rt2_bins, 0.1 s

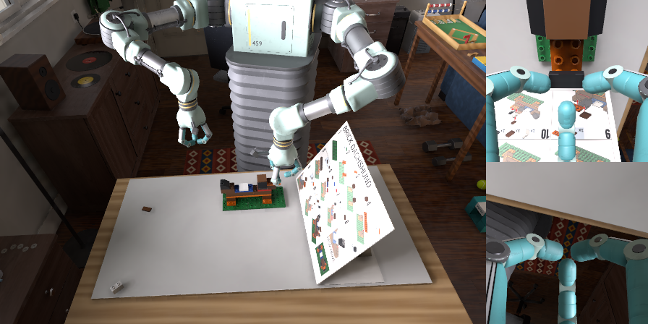R 420 -183 202, 0 0 -100, 5 -100 0, 10, tips 0 -13 133, 11 7 133, -11 7 133. L 430 126 117, -1 0 -100, -65 -76 1, 29, tips 0 25 133, 22 -13 133, -14 -8 129. Base. Camera 1180 269 906, -68 -26 -68, -30 95 -5

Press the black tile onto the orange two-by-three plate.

0 128 128 128 128 128 128 237 128 128 128 128 128 128 128 128 128 128 128 126 132 129 128 231 128 128 128 128 128 128 128 128 128 128 128 128
